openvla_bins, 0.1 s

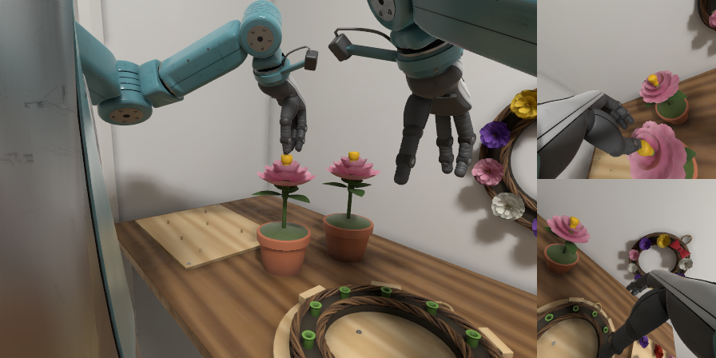R 207 -12 424, -3 97 23, 82 -11 56, 96, tips 15 -12 123, 21 106 124, 4 106 125. L 44 -66 651, 0 98 22, -40 20 -89, 27, tips 15 -26 125, 23 -68 126, 7 -68 125. Base. Camera 327, 3 -97 -23

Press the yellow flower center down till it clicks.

128 128 128 128 128 128 255 128 128 128 128 128 128 128 128 128 128 126 127 129 127 131 74 128 128 128 128 128 128 128 128 128 128 128 128
